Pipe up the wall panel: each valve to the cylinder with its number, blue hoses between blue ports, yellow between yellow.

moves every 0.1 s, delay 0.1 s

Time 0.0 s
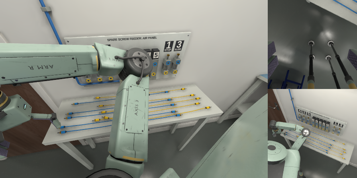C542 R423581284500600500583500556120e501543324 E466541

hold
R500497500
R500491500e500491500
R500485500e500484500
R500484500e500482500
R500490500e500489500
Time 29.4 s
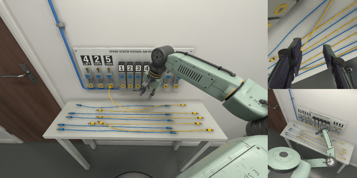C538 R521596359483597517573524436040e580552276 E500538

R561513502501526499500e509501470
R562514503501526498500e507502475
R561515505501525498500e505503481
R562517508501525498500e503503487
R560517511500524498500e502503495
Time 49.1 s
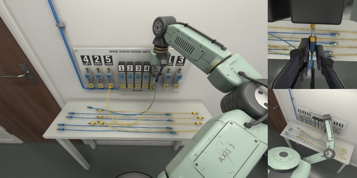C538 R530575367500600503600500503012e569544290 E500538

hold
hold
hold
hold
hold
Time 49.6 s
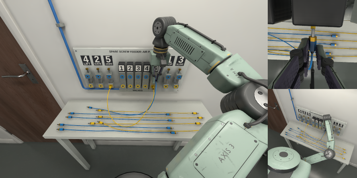C538 R530575367500600503600500503012e569544290 E500538

R501501503500501500500
R501503506
R501504508500501500500
R501504508
R501502510501500500500
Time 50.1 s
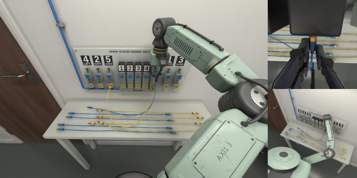C538 R530576369500600503600500502012e568545291 E500538

R500501512502499500500
R501500516
R501500519503499500500
R501501519
R501501517
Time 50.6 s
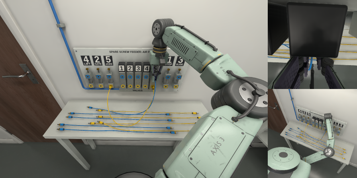C538 R530577374500600502600500504012e566546296 E500538

hold
R501501512
R500500503503502500500e502496494
R500500496502502500500
R500499494501502500500
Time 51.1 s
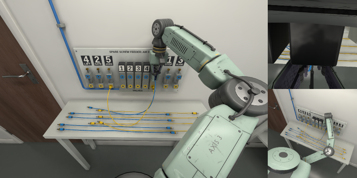C538 R530577375500600503600500503012e566546296 E500538

hold
R500499495
hold
R500499495499500500511
hold
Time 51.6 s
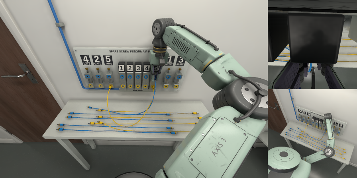C538 R530577374500600505600500502012e567545294 E500538

hold
hold
R500498499
R498487494499499499500
R493475489500497499500
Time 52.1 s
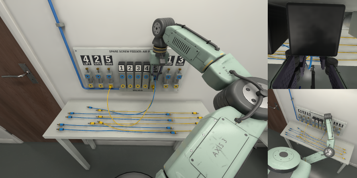C538 R530576373500600504600500502023e567545293 E500538

R476471486500493500500e491484499
R460475486500489500500e486484505
R446488488500486499500e483489513
R440503491500484499500e483497518
R439514493499482499500e482502522
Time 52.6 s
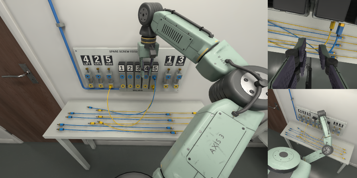C538 R512565366501600504598498519023e562539295 E500538

R438519494499481499517e480505525
R441521494500481500500e480507525
R441523494500480500500e478508525
R442525495500479500500e474509527
R442526496501478500500e471510527
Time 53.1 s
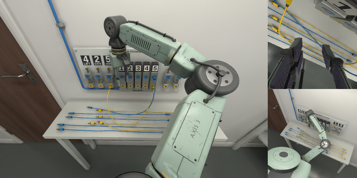C538 R481576363502600504586497551040e551541307 E500538

R442527497501478500500e469512527
R442528497501478500500e467513526
R443529498501479500500e464513525
R443530499501479500500e461515524
R444531501501480500500e459516522
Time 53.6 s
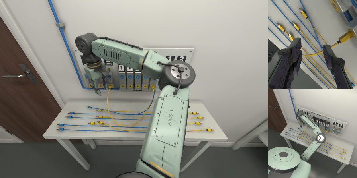C538 R452590361501600505560495580040e534546321 E500538

R445534502501480500500e458518520
R448536507501482500500e457521518
R452539512501483500500e460523515
R465542518501485500500e468525512
R478543521501487501500e479524509
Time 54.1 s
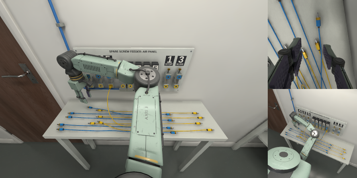C538 R425609364500600506531494595040e512556331 E500538

R490538519501491501500
R498532514501495501500
R501518508
hold
R501500501501500500500
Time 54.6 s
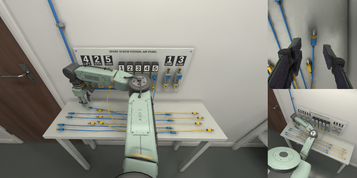C538 R421624371499600507520494598040e506566334 E500538

hold
R501501500500500500481
R505509501500501500500
R508517501500503500500
R508523501
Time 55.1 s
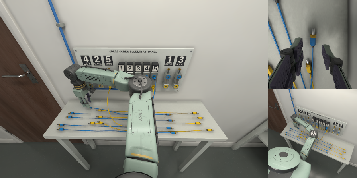C538 R422627371499600507520493598032e507567334 E500538

R506523501500502500500e505509501
R503519501e504505500
R501513501
R500509500
R500506500
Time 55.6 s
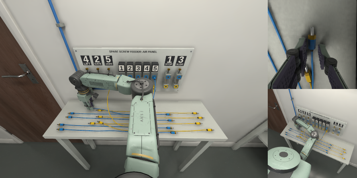C538 R424636372499600507523493597021e509571335 E500538

R500503500
R500502500500500500479
R500503500
hold
hold
hold
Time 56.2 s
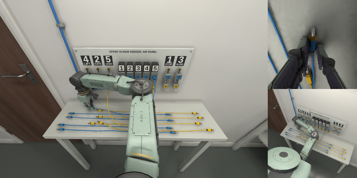C538 R424637372499600507523493597014e509572335 E500538

hold
hold
hold
hold
hold
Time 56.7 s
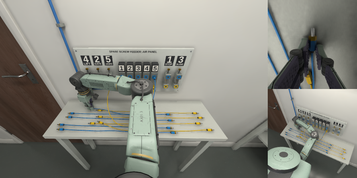C538 R424637372499600507523493597012e509572335 E500538

R502489496500502500500
R505476488500506500500
R510463476500513500500
R516458467499520500500e520472492
R522454465498526501500e524468489
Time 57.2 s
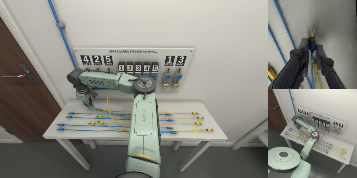C538 R426628367500600508532493595012e512568334 E500538

R526451467498530501500e527467486
R529449474498533501500e526468484
R531446482498535501500e525468482
R532446493497534501500e522470481
R534445500498534501500e521470479
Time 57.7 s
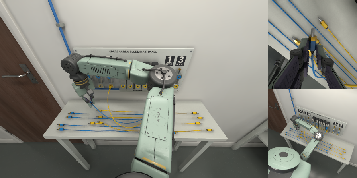C538 R439603352501600506575496566012e526551326 E500538

R535447508498533501500e518477481
R535450516499531501500e515489488
R534459525499527501500
R531471531500522501500
R521487531500515500500
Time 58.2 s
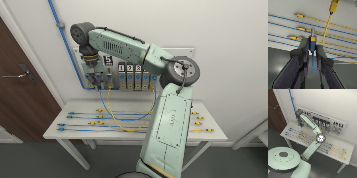C538 R456578357500600503599499517012e535542318 E500538

R511499526500509500500
R504504515
hold
hold
R499500500
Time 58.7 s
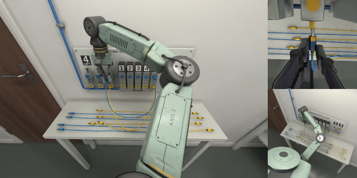C538 R463575368500600502600500502012e534542319 E500538

R499501501
R499502504
R499504507
R499505508
R499504508
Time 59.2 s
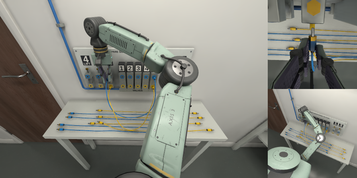C538 R462576369500600503600500502012e533543319 E500538

R500502510501500500500
R501501513502500500500
R501501516503499500500e495499501
R501501520e494498501
R500501519
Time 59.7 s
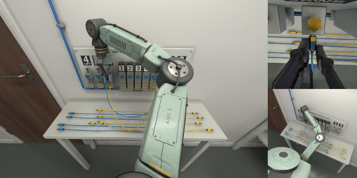C538 R462577373500600502600499503012e531544321 E500538

R501501519
R501502516505500501500
R501501512
R500500504503502501500
R500500496501502501500
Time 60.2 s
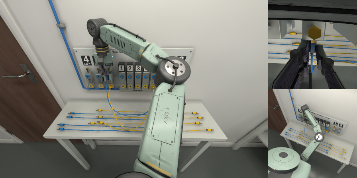C538 R462577376500600502600499504012e530544322 E500538

R500500495501502500500
hold
R500499496
hold
R500499496499500500511
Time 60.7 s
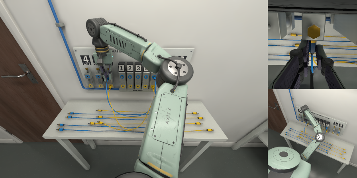C538 R462577375500600504600500502012e531543320 E500538

hold
hold
hold
R499499498
R497490490500497500500
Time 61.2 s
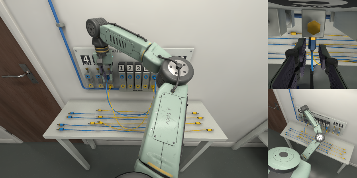C538 R462577374500600503600500502023e531543321 E500538

R492482479500492499500
R483488466500483499500e500491495
R474503456501475498500
R471520456501470498500
R472532462501467498484
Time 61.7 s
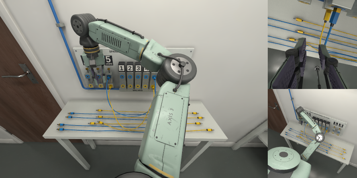C538 R454574359501600505596498528023e532540319 E500538

R475541470501466498500e498521511
R478544475501466499500e498523511
R482545481502466499500e499527512
R484549484502466499500e499529512
R486553487502466500500e500532511
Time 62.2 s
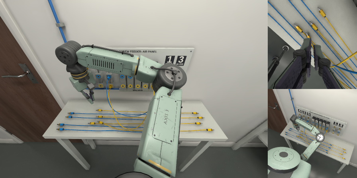C538 R443595345500600509563493577004e530551325 E500538

R488555489502466500500e500535510
R490560493502467500500e504536508
R495560499502470501500e505537505
R507549511501479501500e513532500
R518531522500489501530e519521495
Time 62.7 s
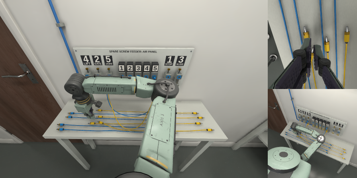C538 R438625342495599511511490599004e531568329 E500538

R522515526e519510493
R520505523500499500500
R512500514
R505499506501500500500
hold
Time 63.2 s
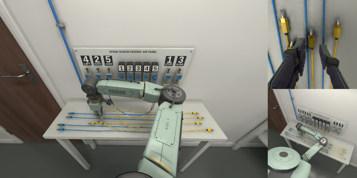C538 R447631352494599511505490599031e539575327 E500538

hold
hold
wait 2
R489500500500499499466
R478500501500498497500
R469501502499498496500
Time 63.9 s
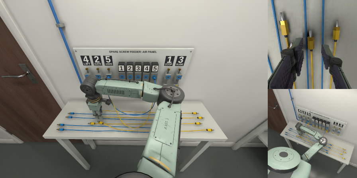C538 R444630352494599511505489599032e538575327 E500538

R467502503499498496500e460494513
R473507503500498497500
R482513503501498498500
R492515502
R497513500
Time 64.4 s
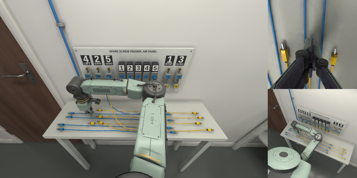C538 R431634353500599511500489599000e521573333 E500538

R500507499500500500500
R501502498500500500522
R501500497
R503499496
R507499497
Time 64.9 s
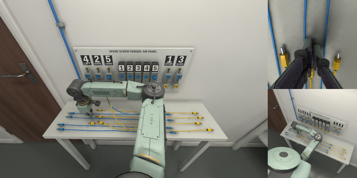C538 R431636353500599511500489599004e521575333 E500538

R510500498
R508502499
R504502499
hold
hold
R511502500
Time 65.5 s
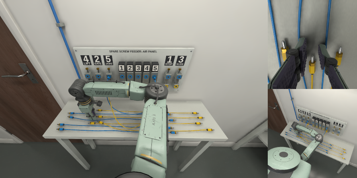C538 R434636352499599511501489599022e524575332 E500538

R520502500e517499495
R527502500500500500500e527497491
R528502500500500502500
R523501499500500504500
R518501500500500505497
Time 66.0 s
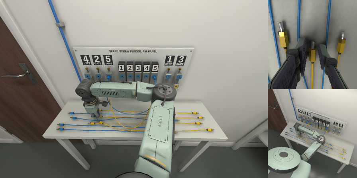C538 R443635352498599511501489599022e533575329 E500538

R511502500
hold
R501503501
R501503501500500500481
hold
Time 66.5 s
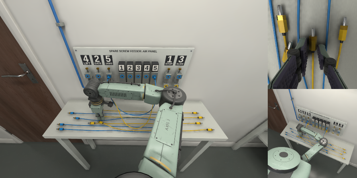C538 R447635352494599511501489599019e540577326 E500538

hold
hold
hold
hold
hold
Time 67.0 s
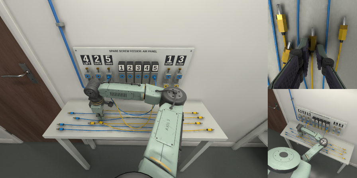C538 R448635352493599511501489599013e540577326 E500538

R500503500
hold
hold
R498491495
R495479489
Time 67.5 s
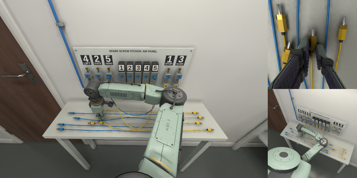C538 R448635352493599511501489599012e540577326 E500538

R490467479500503500500e492481502
R490461472499509500500e493475501
R501455473499519501500e500472496
R514450479498527502500e510470489
R524451486497532502500
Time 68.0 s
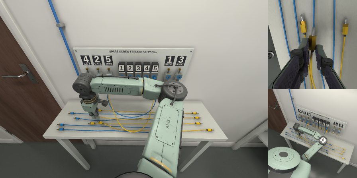C538 R445620341494599511515489598011e539568326 E500538

R527455491497533502500
R527459495498534502500
R529460497499534502500e519473478
R530462501499534502500e519473476
R531463505499534502500e518475475
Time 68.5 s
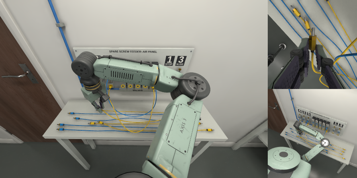C538 R458596337496599511567494574011e548554316 E500538

R532464510499535502500e517478475
R533465516500534502500e514478475
R534467527501533502500
R534473538501531502500
R525491549501522501500
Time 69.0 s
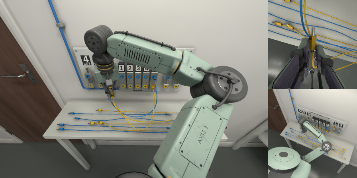C538 R475578343499599512597498523011e556543304 E500538

R513512552501512500500e491505512
R504532543e493513515
R500542526e500518511
R500538514501499500500e503518508
R499528510e502514506
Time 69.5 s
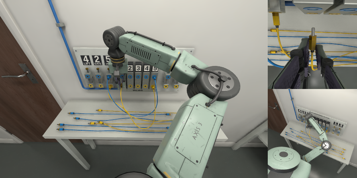C538 R482585364501599512600499501011e555546308 E500538

R499515506
R499507503
hold
hold
hold
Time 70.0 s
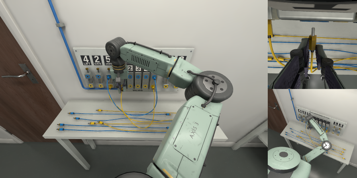C538 R482593367500599513600499501011e555550310 E500538

R500502503
R500503506501500500500
R500504508
R500504508
R500503509
